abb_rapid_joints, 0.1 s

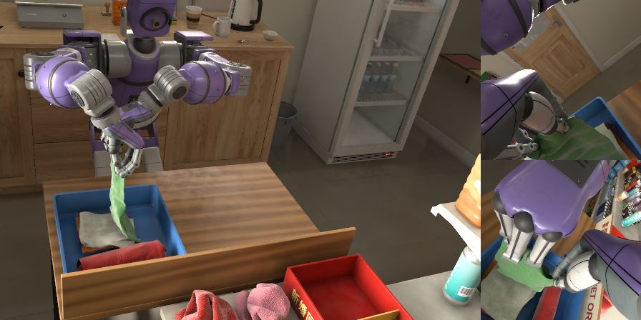R joints 138 30 -90 50 119 -90 -68, 629 -180 241, 9 -18 -98, 0 98 -18, 0, tips 14 44 124, 23 54 127, 4 45 124, -12 47 121. L joints 133 7 -83 70 114 -56 -31, 542 -177 247, 11 -18 -98, 1 98 -18, 0, tips 12 -37 126, 17 -50 125, 4 -51 127, -13 -47 121. Torso joints 338. Base. Camera 1634 -404 927, -75 41 -52, 39 91 16
T_ROB_R: MoveAbsJ [137.9,29.8,-90.1,50.4,118.9,-89.7,-67.5], vmax, fine, tool0;
T_ROB_R: g_MoveTo 0.0;
T_ROB_R: Set_thumb [14.2,43.6,124.3];
T_ROB_R: Set_index [22.5,54.3,126.8];
T_ROB_R: Set_middle [4.2,44.5,124.3];
T_ROB_R: Set_ring [-12.3,47.1,121.2];
T_ROB_L: MoveAbsJ [132.8,7.1,-83.1,70.1,114.3,-56.4,-31.5], vmax, fine, tool0;
T_ROB_L: g_MoveTo 0.0;
T_ROB_L: Set_thumb [11.7,-36.5,125.8];
T_ROB_L: Set_index [17.2,-50.4,125.2];
T_ROB_L: Set_middle [3.9,-50.7,126.9];
T_ROB_L: Set_ring [-12.9,-47.2,121.2];
Set_torso [338.4];
Set_base [0.0,0.0,0.0];

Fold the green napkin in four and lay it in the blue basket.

T_ROB_R: MoveAbsJ [138.1,31.2,-92.8,51.1,120.2,-88.7,-69.2], vmax, fine, tool0;
T_ROB_R: Set_thumb [17.1,62.7,115.8];
T_ROB_R: Set_index [20.1,38.8,120.7];
T_ROB_R: Set_middle [4.9,40.5,122.4];
T_ROB_R: Set_ring [-12.3,46.9,121.1];
T_ROB_L: MoveAbsJ [131.7,5.7,-83.6,69.4,113.4,-54.7,-31.4], vmax, fine, tool0;
T_ROB_L: Set_thumb [17.8,-64.3,115.0];
T_ROB_L: Set_index [19.3,-35.9,120.1];
T_ROB_L: Set_middle [4.7,-41.8,122.4];
T_ROB_L: Set_ring [-12.9,-47.0,121.1];
Set_base [0.0,0.1,0.0];
